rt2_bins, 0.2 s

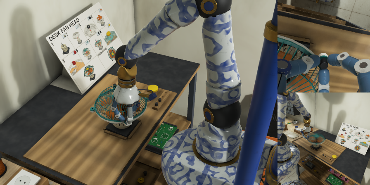R 380 40 148, 2 7 -100, 29 95 8, 15, tips 0 -15 145, 14 8 145, -14 8 146. Base. Camera -107 801 960, 39 -69 -61, -88 -47 -4

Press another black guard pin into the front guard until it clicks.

0 128 127 141 128 128 128 217 128 124 130 130 130 129 126 129 129 128 128 128
